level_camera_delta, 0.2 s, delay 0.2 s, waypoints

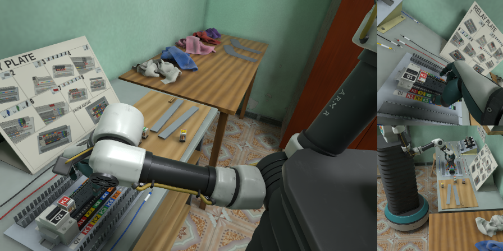R -190 448 373, -2 100 -2, -85 0 53, 39, tips 15 9 124, 15 84 125, 6 43 70, -10 40 62, -22 40 57. Base. Camera 1322, 6 57 82, 99 -11 0

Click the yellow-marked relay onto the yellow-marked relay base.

R572499593501539498501t500500500i500500500m500501504r500500503l500500503 B500500500
